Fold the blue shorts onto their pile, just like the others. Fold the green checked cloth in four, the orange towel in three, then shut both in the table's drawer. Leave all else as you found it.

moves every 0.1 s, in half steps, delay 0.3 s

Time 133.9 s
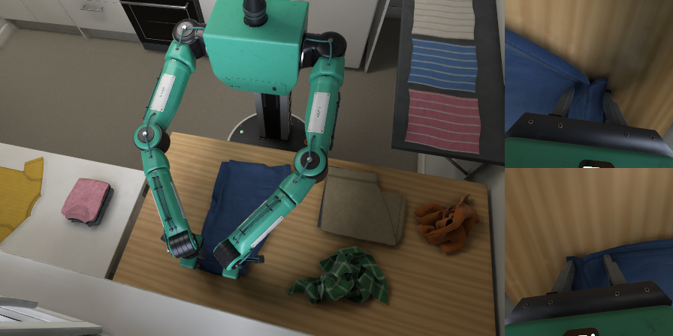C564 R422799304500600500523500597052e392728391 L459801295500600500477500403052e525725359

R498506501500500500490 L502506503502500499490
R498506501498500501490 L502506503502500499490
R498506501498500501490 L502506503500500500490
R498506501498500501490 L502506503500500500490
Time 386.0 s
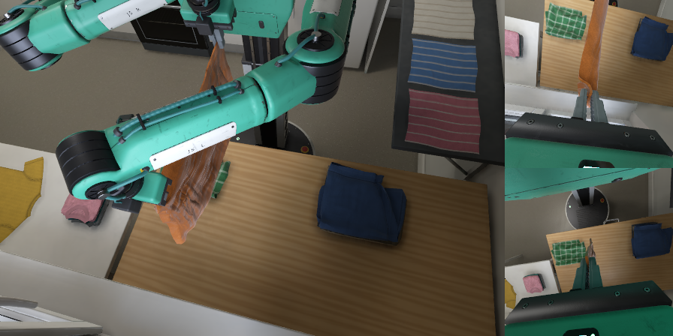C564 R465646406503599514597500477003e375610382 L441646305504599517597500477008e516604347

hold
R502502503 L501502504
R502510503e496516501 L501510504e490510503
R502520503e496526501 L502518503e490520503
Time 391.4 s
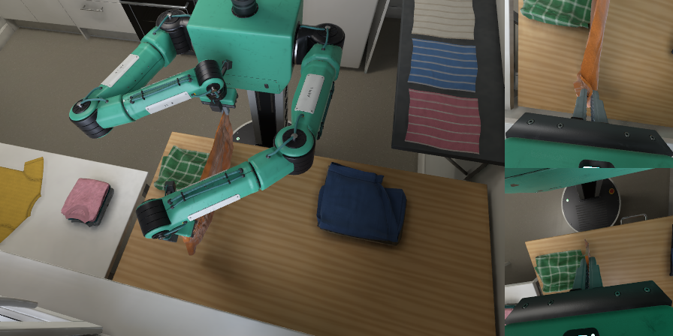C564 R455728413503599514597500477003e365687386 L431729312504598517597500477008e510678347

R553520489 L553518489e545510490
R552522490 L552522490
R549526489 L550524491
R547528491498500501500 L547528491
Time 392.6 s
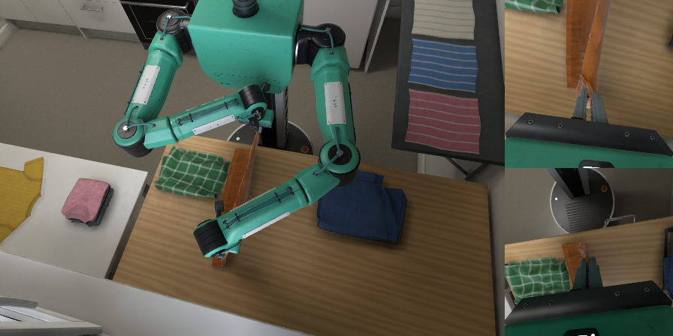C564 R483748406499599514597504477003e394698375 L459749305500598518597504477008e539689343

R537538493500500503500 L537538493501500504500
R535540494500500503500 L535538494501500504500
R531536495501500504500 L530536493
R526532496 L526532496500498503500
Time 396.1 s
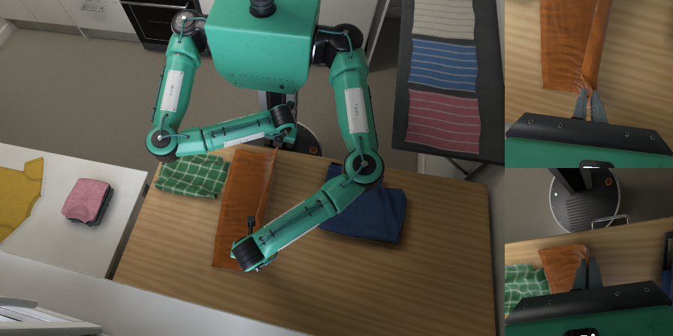C564 R499767401493599515597511478003e413706373 L475768301494598520597510479008e554699342

R467498506 L469496505 B498516500
R469498505 L469496505 B499515500
R472500505 L472500505 B498514500
R475498506 L475500506 B498512500
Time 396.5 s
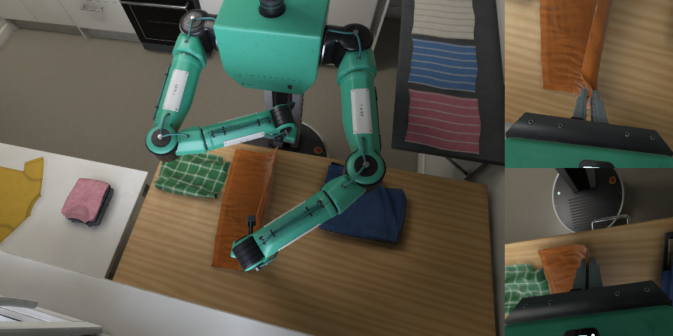C564 R499767402493599515597511478003e413706374 L475767301494598519597510479008e555699341

R477498506 L477496506 B498511499
R481498504500500500500 L481496504 B499510499
R482500503 L484498504 B499509500
R487498502 L490498503 B500507500
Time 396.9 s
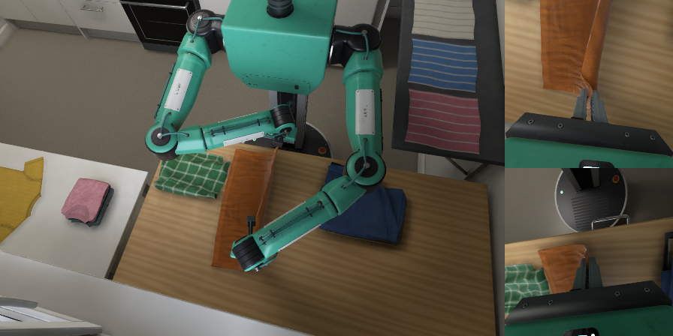C564 R499767402493599515597511478003e413706375 L475767301494598519597510479008e556700341

R492498503 L492498503 B500504500
R495498504 B500502500
hold
hold
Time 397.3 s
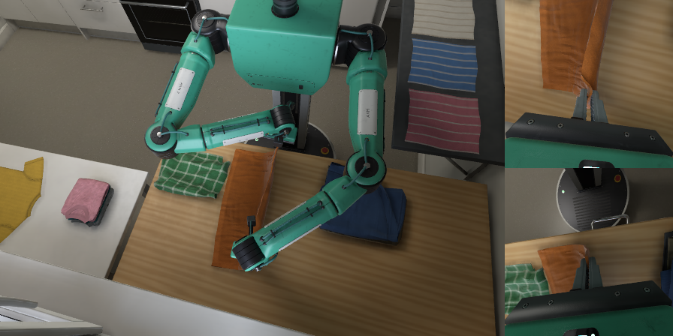C564 R499767401493599516597510478003e413705376 L475767301494598519597510479008e556700341

L500498503
hold
hold
hold
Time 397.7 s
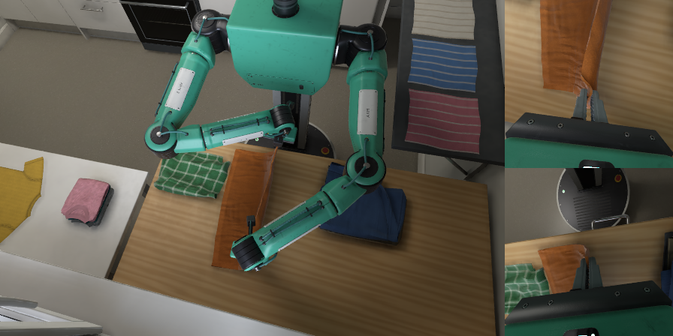C564 R499767401493599516597510478003e413705376 L475767301494598519597510479008e556700341

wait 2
R506502501 L507502500
R514508499 L514506499
R523514498501500502500 L523512498500500503500
R529518499501500504500 L528516495501500504500
R532520497501500504500 L534520493502498506500
R535524497501498504500 L534522493502498506500
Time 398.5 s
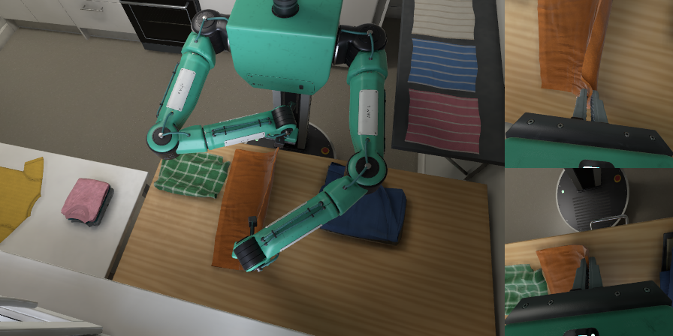C564 R501768401493598516597511478003e414706375 L476768300494598519597510479008e557700341

R533526498501498504500 L534524493502498506500
R530526498501500504500 L530526493502500506500
R529526496501500504500 L530526493500500507500
R530526498501500504500 L530526493501498509500
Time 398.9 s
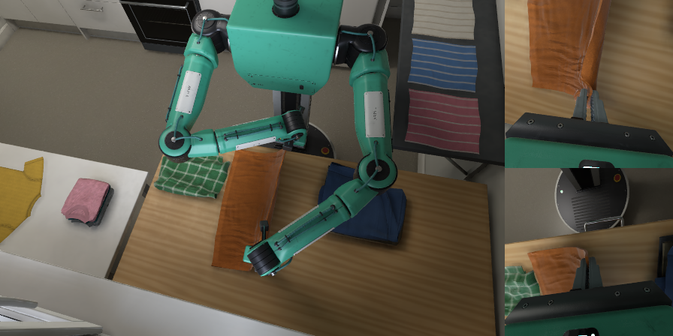C564 R508773400490598517597514479003e422709374 L483773299490597520597515480008e564704340

R530528498501500504500 L530528493501498509500
R529528496501500504500 L528526495501498509500
R526528496501498504500 L526528496503498510500e520518503
R525530497501498504500 L525530494503498510500
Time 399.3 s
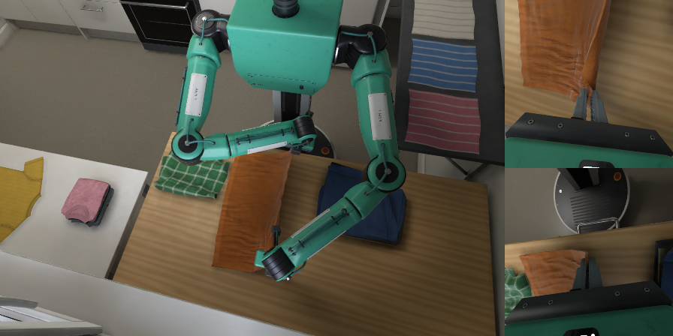C564 R514779399486598517596517479003e431712373 L490779297484596521596520481008e570708341

R525532497501500504500 L525530494502498513500
R525530497502500506500 L524530495502498513500
R522530496502500506500 L525530494502498513500
R522532496502500506500 L521530495503498515500
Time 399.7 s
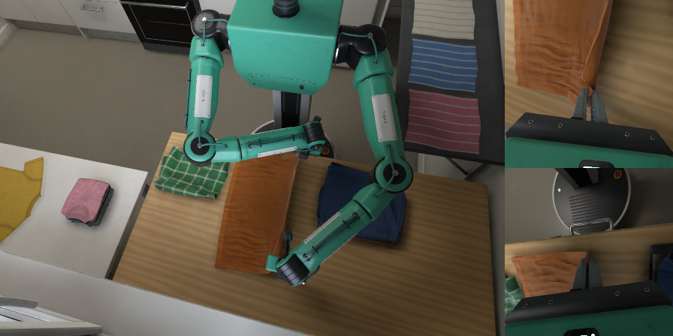C564 R520785398483597518596521481003e439716373 L495786295477595523595528482008e576712342

R518530497501500504500 L518528494502496513500
R514524499501498504500 L513526498503498510500
R510518500 L510516500501498509500
R508512501500500503500 L506512501500498507500
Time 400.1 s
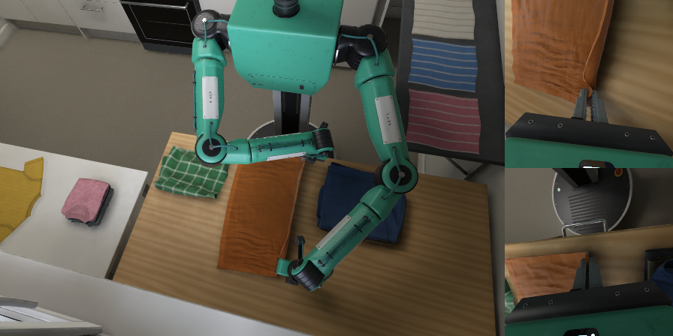C564 R525792397479596520595525481003e446720373 L501793294467591524591538485008e582718344

L504504499
R501500502 L501500502501500502500
hold
hold
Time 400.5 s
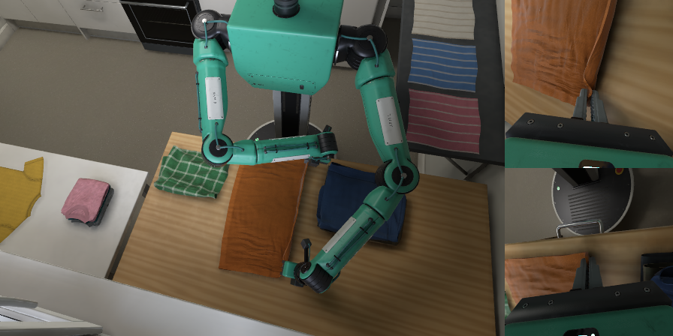C564 R527796396477595519594527481003e451722374 L503797293461589525589543486008e584722346

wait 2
R500500503
R501500504 L501498502
hold
R500498503
hold
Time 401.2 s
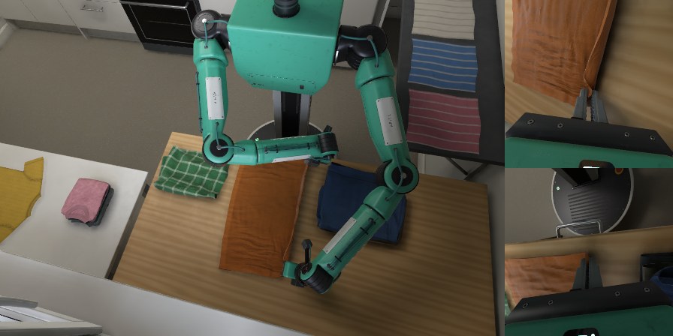C564 R528796396477595519594527481003e451722374 L503797293461588525589543487008e584722346

hold
R498500501500500500521 L500500503499500498520
R498502501 L501502502
R498504501 L501502502
R500504500 L501502502
hold
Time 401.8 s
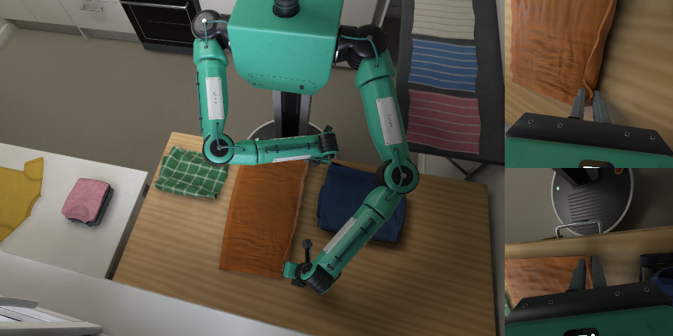C564 R528796396477595519594527481022e451722374 L503797293461589525589543486025e584722346

hold
hold
R504498502e508492497 L506498501
R508498501e510492497 L516498498497500500500
R514498499496500498500e513500501 L526498496496500498500
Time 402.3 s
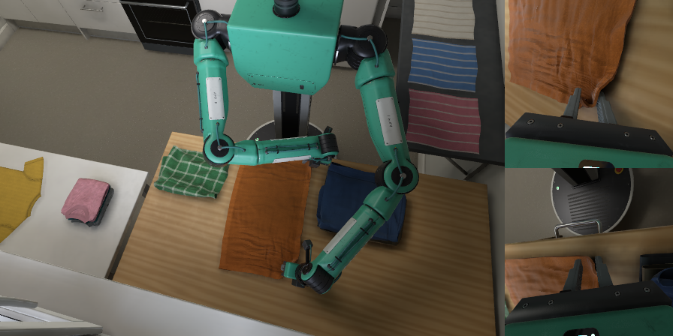C564 R528797396477595520594527481024e451723375 L504798293461589525589543486028e584722346

R519498499495500496500e508502501 L533496494495502496500
R520496498495500494500e510500500 L535494494494502495500
R519492496495502494500 L538492495493502493500
R519486496493502493500 L538488495493500493500
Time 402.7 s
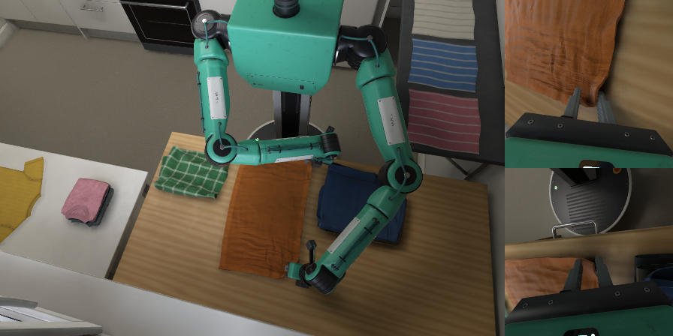C564 R530797396477596518595526481024e453722374 L508798292462590524590542486028e586722347

R516480496491500491500 L536482496491502491500e524476500
R508470497491500487500 L527474503489504488500
R498462497489498485500 L516464508488504487500
R489458498489496488500 L507462513489506485500
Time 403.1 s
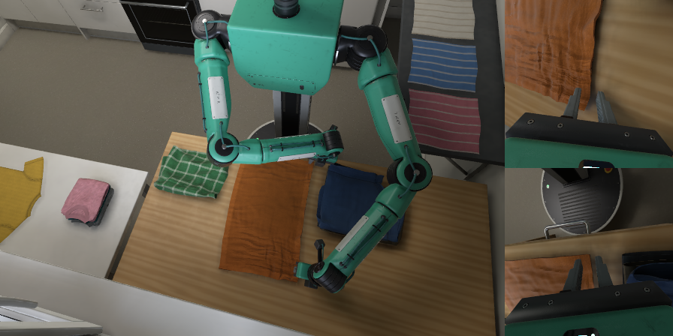C564 R535795395482597514596521479024e455721374 L516796290467592519591537483028e592720347

R486458498491494491500 L507460513491508487500
R484460499494492492500 L506462515491508491500
R482462498494490492500 L504462516493508493500
R478462501495490494500 L504462516494510492500
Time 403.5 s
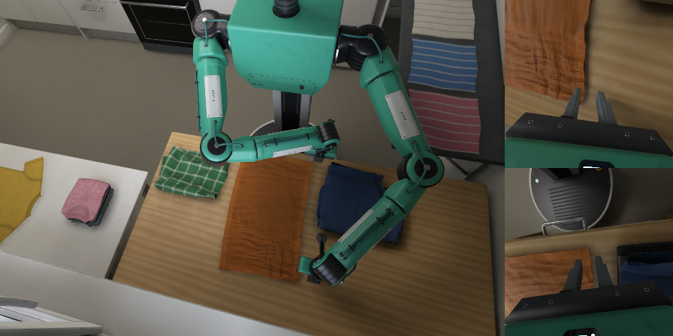C564 R534788394490599507597511480024e451717373 L519790292476596513594526476028e597713347

R477462502496492495500 L502462516494510492500
R474464501496492495500 L502464516494510495500
R474466501496492495500e463476497 L503466515495508496500
R475470503498492497500e469476498 L503470515496508495500
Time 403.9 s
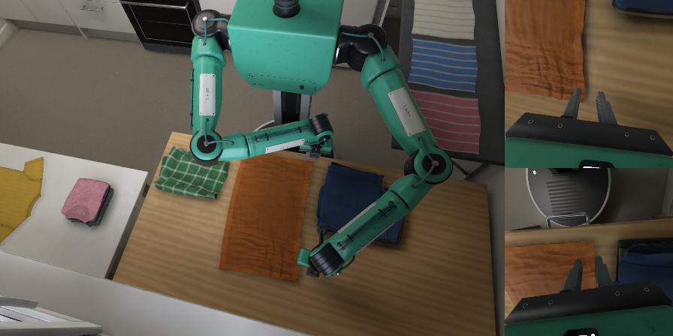C564 R531780393495600503599505486024e444713371 L520782295483598509593519469028e600708346

R477474502498494497500e473482500 L502474513496508495500
R481480501499494498500e476488500 L500480510
R487486502e483492500 L500486507499502498500
R494492502500498500500e490494500 L499490506
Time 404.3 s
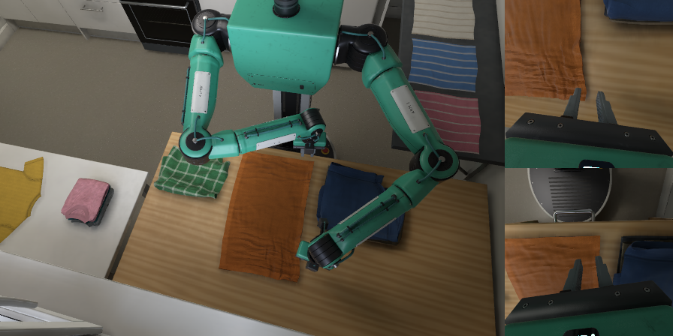C564 R526773393499600500600502492024e438708371 L521776297486599506591515463028e603704347

hold
hold
hold
R492498503500496500516 L502494513499508498512
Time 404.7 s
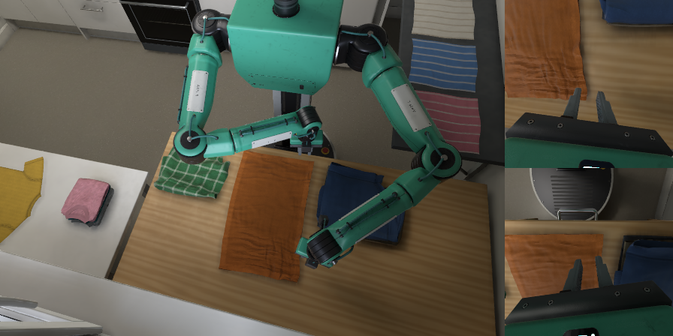C564 R523771393499600500600501494024e435706371 L521773298487599506591514461028e604703347

R484496504500490500500 L505492528498514497500
R475496506499484498500 L510490545496522495500e519488506
R469496508499480498500 L511488556496526495500e522484506
R463496507500476500500 L511488563496530495500
R460494509500472500500 L513490569495534494500
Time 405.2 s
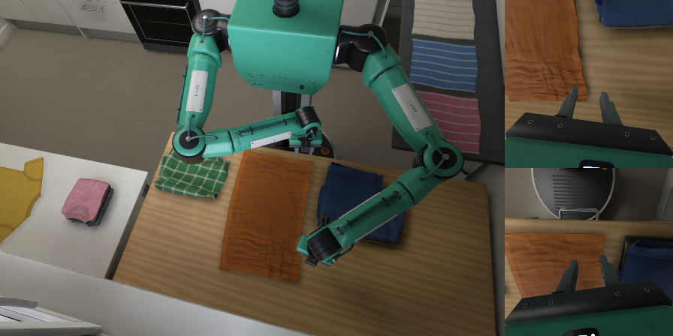C564 R522771393499600500600501498040e433705371 L522773300489599506589513456040e605702347

R460496509500470500500 L513492572495536494500
R458496510500470500500 L514492574495534494500
R454498511500470500500 L512494575496534495500
R452498512500470500500 L512496575496534495500e519492509
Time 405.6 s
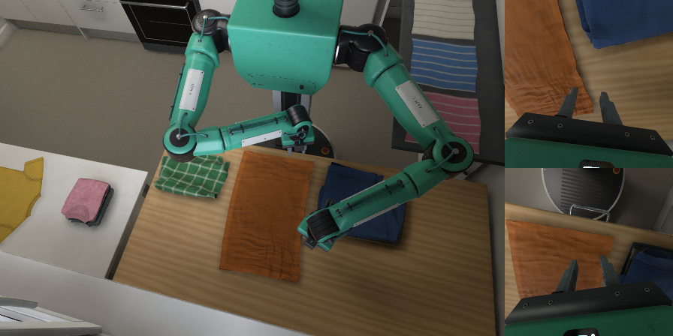C564 R515770394500600500599500515040e426703372 L524771313493600504578508438040e611699349

R452498512500468500500 L510498576496534495500e516494508
R453498514500466500500 L512498578495534496500e516492508
R452500515500466500500 L510500579496536498500e516496508
R450502516498466501500 L509500577498534497500
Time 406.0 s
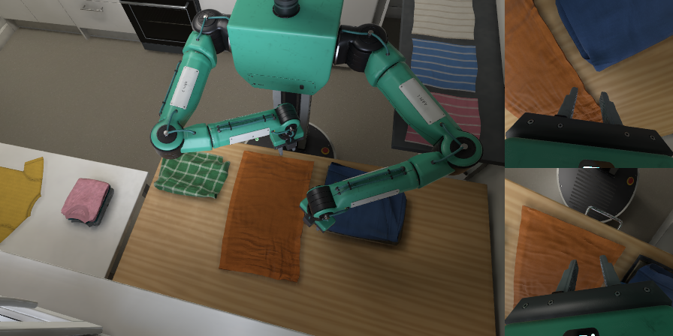C564 R506770396500600500593500536040e417701374 L527770328498600502560503420040e616698352

R450502516498466501500 L506502577498532497500
R450504516498466501500e455482520 L502504575496532498500
R448508517498464501500e456480522 L501508573496532498500
R450510519497464502500 L499510574497530500500
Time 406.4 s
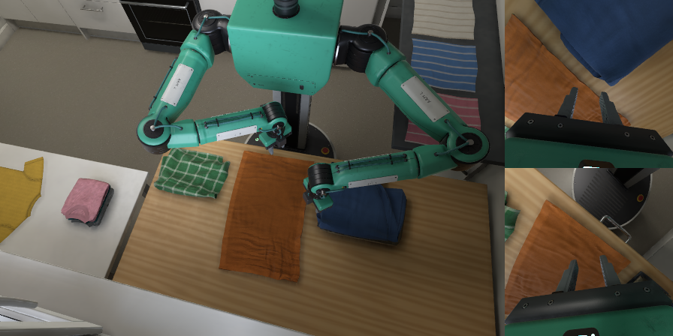C564 R496770398500600500582500558040e408698377 L529770344500600499538499408040e620697354

R451512521497466502500 L497512574499530498500
R450512519497466502500 L497514574499530498500
R450516519495466504500 L497516574497528500500
R451518521495466504500 L496518577497528500500
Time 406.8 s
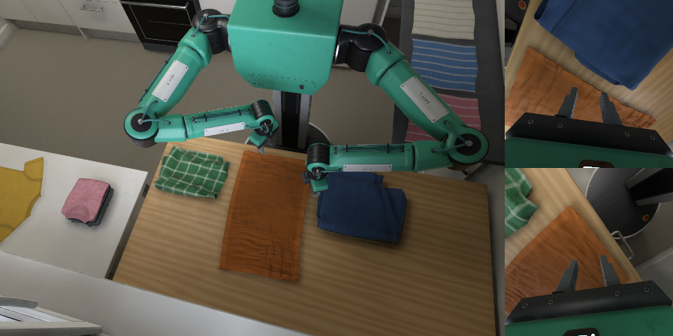C564 R485772401499600498564502577040e399694381 L530772359500600496516496401040e620698354

R455522520497470502500 L499524577497526500500
R461528518497474502500 L499530574497524500500
R467540516497478502500 L499542567497520500500e469538491
R475548513496482501500 L499550557498516501500
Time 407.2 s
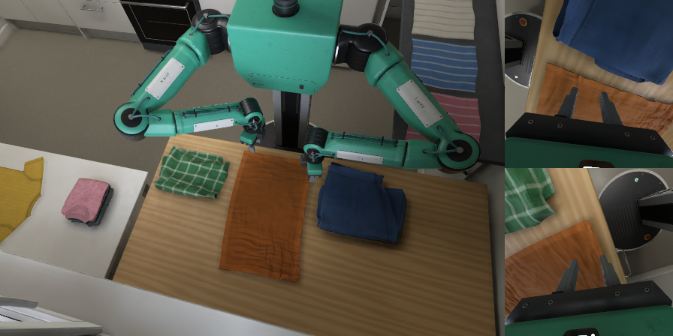C564 R475775405498600495543505590040e391693386 L529775375500600494495494400040e616702352

R481550508497488500500 L502554543498510501500
R487546507498494501500 L502552533498508501500
R492536506498496501500e500518503 L500540524
R496526505 L500528517500502500500
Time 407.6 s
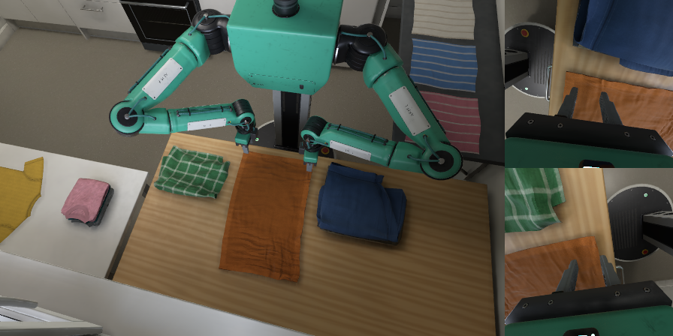C564 R468783408498600492527508596040e385697390 L529784388498600492480492402040e610711351

R498512504 L501514509
R500504503
hold
hold
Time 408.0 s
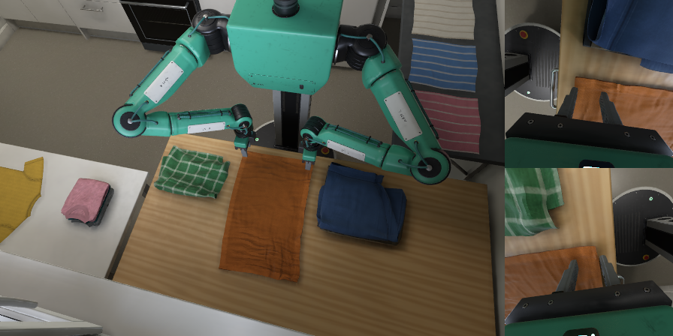C564 R466791409498600491523509597040e385701391 L529792394498600491477491403040e608718352

hold
hold
R502498499
L500500500
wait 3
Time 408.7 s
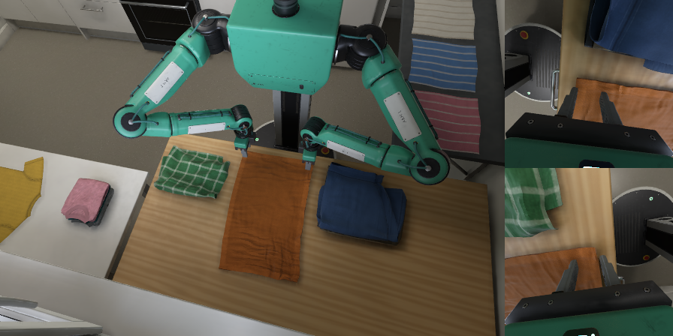C564 R466792409498600491524509597040e385702391 L529793394498600492477491403040e608719352

R500508503 L501508504
R502518503 L499516508
R502522503e502522503 L500522510
R502522503e494528509 L500522510
R502522503e492536516 L500522510
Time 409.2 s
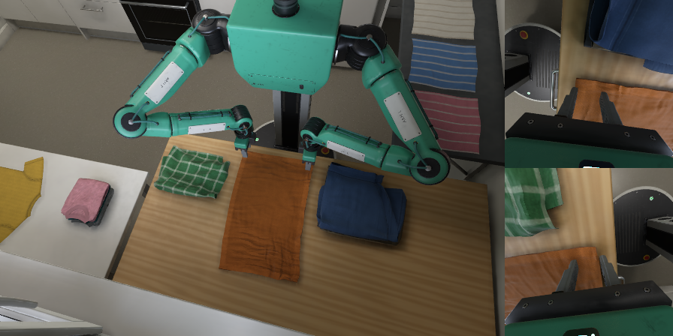C564 R466793408498600491524509597040e385702391 L529794394498600492477491403040e608719352

R502522503e491532514 L498520511
R500514503500500500500e494518509 L499512508
Re496506505 L500504503
R501498502
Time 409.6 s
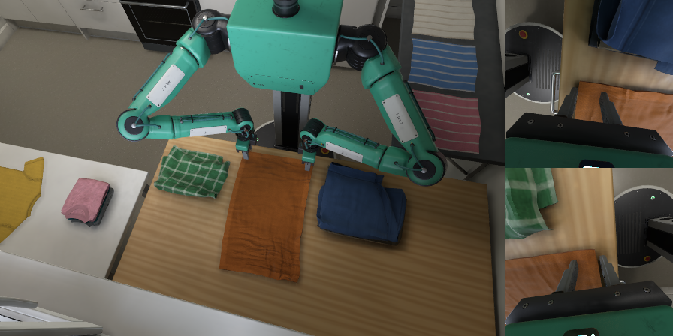C564 R466798409498600491523509597040e384708393 L529799395498600492477491403040e607723353

R501498502
hold
R500502503 L501502502
hold
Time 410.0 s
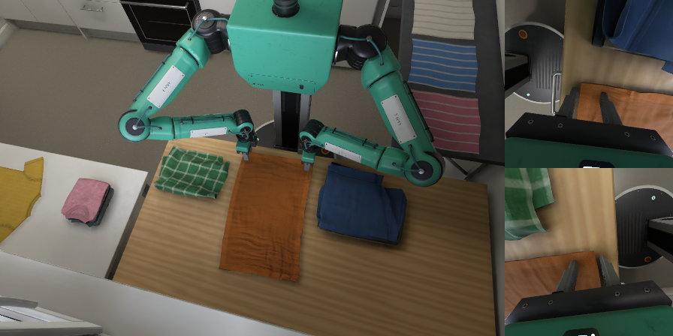C564 R466799409498600491523509597040e384711394 L529800396498600492477491403040e606724354

R500504500 L501504502
R500504500
R501504502
R501504502
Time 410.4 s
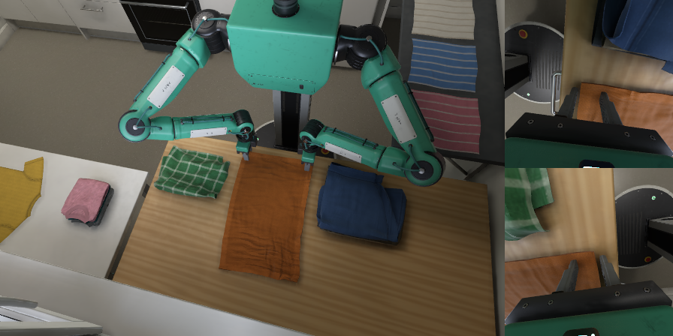C564 R466800409498600491523509597040e384711394 L529800396498600492477491403040e606724354

hold
hold
R501504502500500500500
hold
hold
R501504502500500500460 L501502502497500500460
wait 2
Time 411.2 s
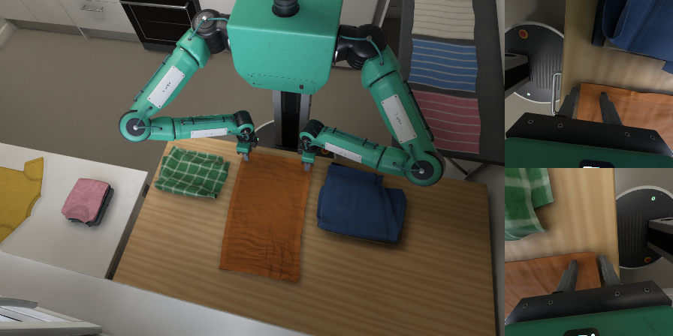C564 R466800409498600492523508597040e384711394 L529800396498600492477492403040e607724354

R500502503 L501502502
L500504503
hold
hold
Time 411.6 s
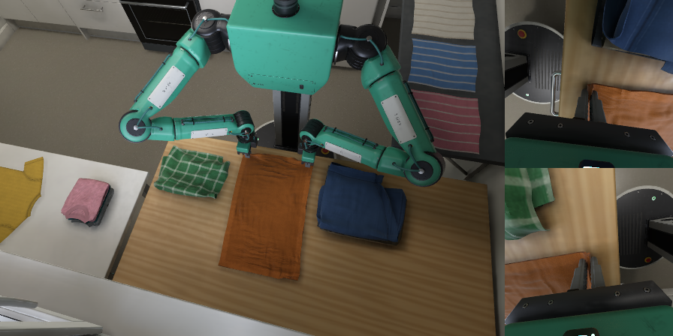C564 R467800408497600492523509597004e384711394 L529800396498600491477491403004e606724354

hold
hold
R498506504
hold
R498504504
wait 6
R500494503 L501492502502500499500
R500482503 L500482500
R499468498502500499500 L499468498504500499500
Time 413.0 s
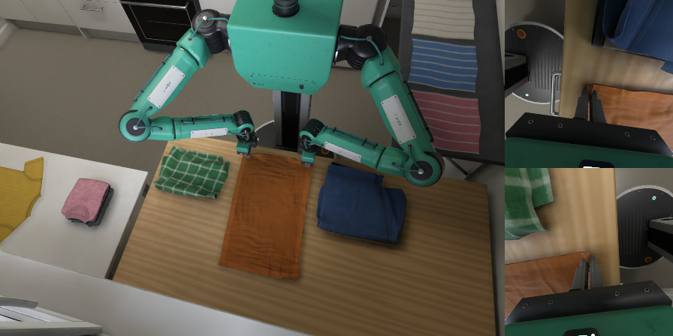C564 R467800408498600491523509597004e384711394 L529800396498600490477490403004e606724354

R498456497 L498458497
R497448492504500499500 L498450494504500499500
R497448490506500498500 L497448490506500498500
R497448482508500497500 L496448484508500497500
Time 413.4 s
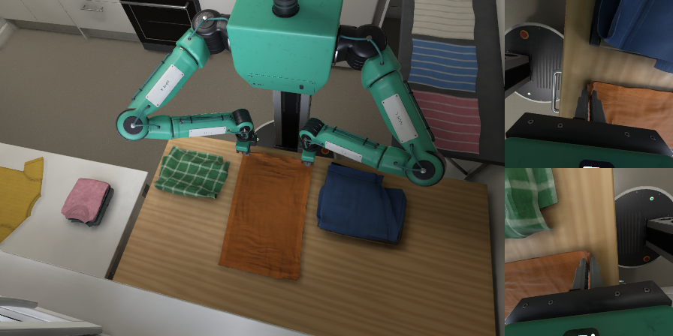C564 R466796408498600492523508597004e383709394 L528796396498600493477492403004e606722353

R495452479509500499500 L495452479510500497500
R493454473510498497500e486442508 L493456473512500496500
R492460469510500497500 L492458469512500496500e510454493
R492464464513500498500 L492464464512500496500e508456494
